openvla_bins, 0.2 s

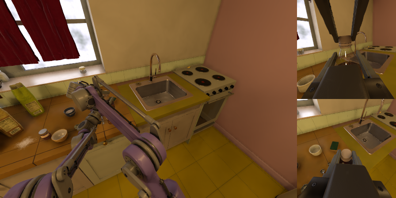R -284 -45 753, 16 -4 99, 98 11 -15, 35. L -282 -9 795, 26 -72 65, 96 16 -21, 62. Camera 698, 0 -79 -61

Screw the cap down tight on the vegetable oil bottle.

128 128 128 128 128 128 81 128 128 128 128 128 128 180
